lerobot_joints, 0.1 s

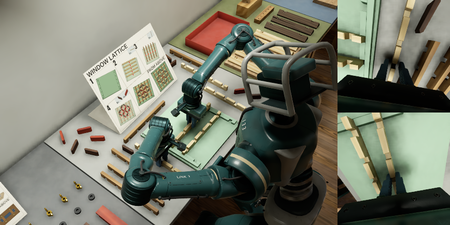R joints 110 15 -106 107 -73 77 -2, 369 -9 43, -1 -4 -100, 100 -2 -1, 12. L joints 119 51 -122 125 -80 73 -114, 364 202 24, 0 0 -100, 2 100 0, 28. Torso joints 249. Base. Camera -140 805 1161, 41 -53 -74, -80 -60 -1
{"right_j1.pos": 110.5, "right_j2.pos": 14.9, "right_j3.pos": -106.1, "right_j4.pos": 107.2, "right_j5.pos": -73.4, "right_j6.pos": 76.9, "right_j7.pos": -1.8, "right_grip.pos": 11, "left_j1.pos": 119.1, "left_j2.pos": 51.4, "left_j3.pos": -121.8, "left_j4.pos": 125.3, "left_j5.pos": -79.7, "left_j6.pos": 73.3, "left_j7.pos": -113.8, "left_grip.pos": 26, "t1.pos": 249.0, "forward.pos": 0.0, "left.pos": 0.0, "turn_left.pos": 0.0}

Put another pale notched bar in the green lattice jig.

{"right_j1.pos": 109.6, "right_j2.pos": 14.8, "right_j3.pos": -106.5, "right_j4.pos": 107.3, "right_j5.pos": -74.5, "right_j6.pos": 75.7, "right_j7.pos": -1.9, "right_grip.pos": 0, "left_j1.pos": 119.2, "left_j2.pos": 51.0, "left_j3.pos": -123.1, "left_j4.pos": 125.3, "left_j5.pos": -80.2, "left_j6.pos": 72.1, "left_j7.pos": -113.6, "left_grip.pos": 26, "t1.pos": 248.3, "forward.pos": -0.2, "left.pos": 0.0, "turn_left.pos": 0.0}
